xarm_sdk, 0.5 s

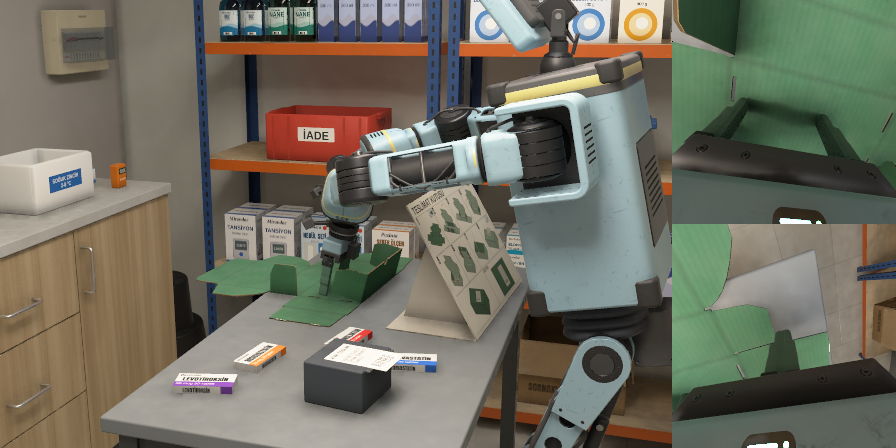R 620 -209 40, 5 -16 -99, 4 -99 16, 0. L 536 27 16, 21 1 -98, 5 -100 0, 96. Base. Camera -324 1773 641, 43 -87 -24, -90 -44 -1
right.set_servo_cartesian([620.2, -209.2, 39.6, 170.7, -2.7, 2.8])
right.set_gripper_position(0)
left.set_servo_cartesian([535.6, 27.3, 16.4, 180.0, -11.8, 2.7])
left.set_gripper_position(740)
base.move(0.0, 0.0, 0.0)

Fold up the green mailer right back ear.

right.set_servo_cartesian([631.5, -218.0, 5.0, 168.4, -3.0, 2.8])
left.set_servo_cartesian([534.9, 28.0, 3.5, 179.7, -11.5, 2.6])
left.set_gripper_position(739)
